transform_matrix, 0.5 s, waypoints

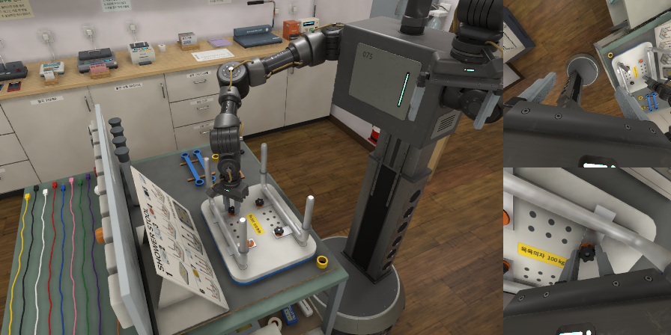R 554 -172 66, 0 0 -100, 46 -89 0, 30. L 302 280 557, 0 0 -100, 64 -76 0, 110. Base. Camera 937 552 876, -43 -67 -61, -84 54 -1
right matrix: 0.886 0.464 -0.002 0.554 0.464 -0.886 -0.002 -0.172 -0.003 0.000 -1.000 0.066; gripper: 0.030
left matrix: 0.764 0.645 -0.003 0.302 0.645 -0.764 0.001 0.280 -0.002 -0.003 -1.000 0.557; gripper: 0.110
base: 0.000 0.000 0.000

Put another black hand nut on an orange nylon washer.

right matrix: 0.991 0.136 -0.003 0.554 0.136 -0.991 -0.001 -0.171 -0.003 0.000 -1.000 0.065; gripper: 0.041
left matrix: 0.764 0.645 -0.003 0.302 0.645 -0.764 0.001 0.281 -0.002 -0.002 -1.000 0.557
